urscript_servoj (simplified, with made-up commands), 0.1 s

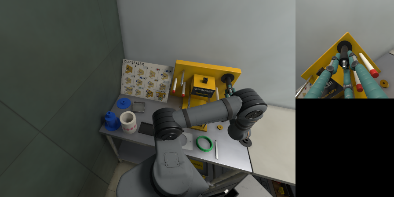R joints 27 88 64 102 77 103 -19, 249 -612 284, 70 -71 0, -71 -70 1, 29. Torso joints 829. Base. Head -31 48. Camera 8 129 861, 57 -34 -75, -51 -86 0
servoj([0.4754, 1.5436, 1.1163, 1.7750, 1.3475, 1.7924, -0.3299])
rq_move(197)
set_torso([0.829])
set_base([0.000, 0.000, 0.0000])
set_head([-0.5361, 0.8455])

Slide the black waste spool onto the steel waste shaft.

servoj([0.4798, 1.5120, 1.1235, 1.7549, 1.3814, 1.7790, -0.3138])
rq_move(255)
set_base([0.000, 0.000, -0.0001])
